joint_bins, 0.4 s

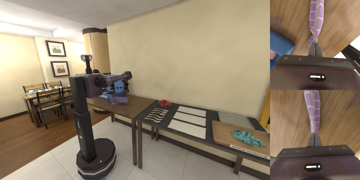R joints 103 30 -117 87 -65 13 27, 544 -146 129, 3 8 -100, 87 50 6, 2. L joints 104 17 -113 104 -67 4 116, 443 29 127, 8 -2 -100, -86 -50 -6, 2. Torso joints 749. Base. Camera -658 -1126 656, 80 54 -26, 55 -83 -3

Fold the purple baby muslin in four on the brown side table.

119 153 123 159 145 101 132 0 117 111 120 137 134 102 152 0 129 128 128 128
